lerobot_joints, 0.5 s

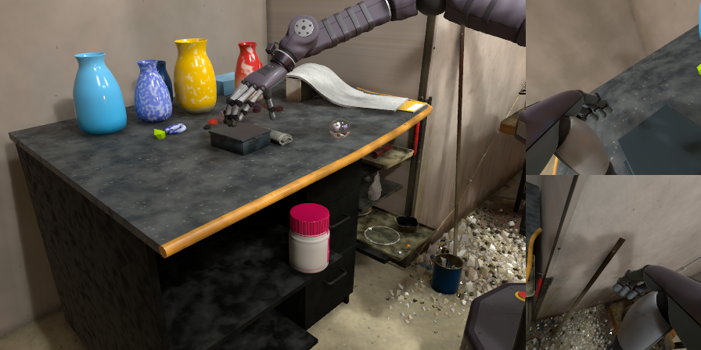R joints -28 26 9 89 130 -54 -125, 560 73 1078, 0 0 -100, 100 0 0, 114, tips 15 -24 137, 21 109 141, 4 109 141, -13 110 136, -28 111 118. L joints 28 60 -80 75 30 29 56, 178 897 871, 2 21 -98, 66 -74 -14, 114, tips 15 31 134, 21 -116 138, 4 -116 137, -13 -116 132, -29 -117 114. Torso joints 478. Camera -882 823 1182, 91 4 -41, 3 -100 -3
{"right_j1.pos": -28.2, "right_j2.pos": 25.8, "right_j3.pos": 8.6, "right_j4.pos": 88.5, "right_j5.pos": 129.7, "right_j6.pos": -53.9, "right_j7.pos": -124.9, "right_grip.pos": 100, "right_thumb_x.pos": 15.1, "right_thumb_y.pos": -24.4, "right_thumb_z.pos": 137.4, "right_index_x.pos": 21.1, "right_index_y.pos": 109.2, "right_index_z.pos": 140.6, "right_middle_x.pos": 3.9, "right_middle_y.pos": 109.5, "right_middle_z.pos": 140.5, "right_ring_x.pos": -12.6, "right_ring_y.pos": 110.0, "right_ring_z.pos": 135.9, "right_little_x.pos": -28.1, "right_little_y.pos": 111.1, "right_little_z.pos": 118.2, "left_j1.pos": 27.9, "left_j2.pos": 60.4, "left_j3.pos": -79.9, "left_j4.pos": 74.8, "left_j5.pos": 30.2, "left_j6.pos": 29.1, "left_j7.pos": 56.3, "left_grip.pos": 100, "left_thumb_x.pos": 14.8, "left_thumb_y.pos": 30.9, "left_thumb_z.pos": 134.4, "left_index_x.pos": 20.9, "left_index_y.pos": -115.7, "left_index_z.pos": 137.8, "left_middle_x.pos": 4.0, "left_middle_y.pos": -115.6, "left_middle_z.pos": 137.5, "left_ring_x.pos": -12.9, "left_ring_y.pos": -116.5, "left_ring_z.pos": 132.4, "left_little_x.pos": -28.7, "left_little_y.pos": -117.2, "left_little_z.pos": 114.1, "t1.pos": 478.4}

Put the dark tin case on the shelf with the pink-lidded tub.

{"right_j1.pos": -28.2, "right_j2.pos": 25.7, "right_j3.pos": 8.6, "right_j4.pos": 88.5, "right_j5.pos": 129.7, "right_j6.pos": -54.0, "right_j7.pos": -125.0, "right_grip.pos": 100, "right_thumb_x.pos": 15.1, "right_thumb_y.pos": -24.4, "right_thumb_z.pos": 137.4, "right_index_x.pos": 21.1, "right_index_y.pos": 109.2, "right_index_z.pos": 140.6, "right_middle_x.pos": 3.9, "right_middle_y.pos": 109.5, "right_middle_z.pos": 140.5, "right_ring_x.pos": -12.6, "right_ring_y.pos": 110.0, "right_ring_z.pos": 135.9, "right_little_x.pos": -28.1, "right_little_y.pos": 111.1, "right_little_z.pos": 118.2, "left_j1.pos": 32.4, "left_j2.pos": 66.5, "left_j3.pos": -82.9, "left_j4.pos": 58.9, "left_j5.pos": 26.8, "left_j6.pos": 44.2, "left_j7.pos": 71.9, "left_grip.pos": 100, "left_thumb_x.pos": 14.8, "left_thumb_y.pos": 30.9, "left_thumb_z.pos": 134.4, "left_index_x.pos": 20.9, "left_index_y.pos": -115.8, "left_index_z.pos": 137.7, "left_middle_x.pos": 4.1, "left_middle_y.pos": -116.0, "left_middle_z.pos": 137.6, "left_ring_x.pos": -12.8, "left_ring_y.pos": -115.7, "left_ring_z.pos": 133.1, "left_little_x.pos": -28.7, "left_little_y.pos": -116.3, "left_little_z.pos": 114.7, "t1.pos": 478.4}
